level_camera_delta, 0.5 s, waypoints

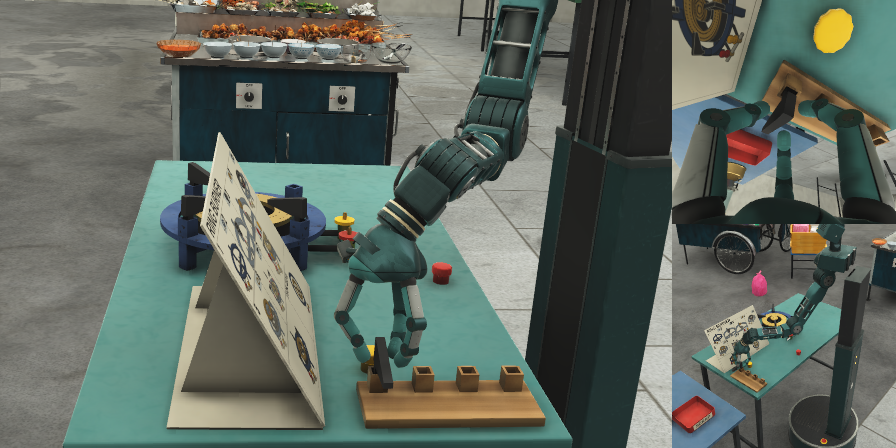R 93 538 1022, 3 96 -28, 100 0 10, 40, tips 0 -28 152, 25 14 153, -25 14 153. Base. Camera 614, 2 34 94, 100 -5 0

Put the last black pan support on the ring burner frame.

R500507500500500500475t500513500i487492498m513493498 B500500500
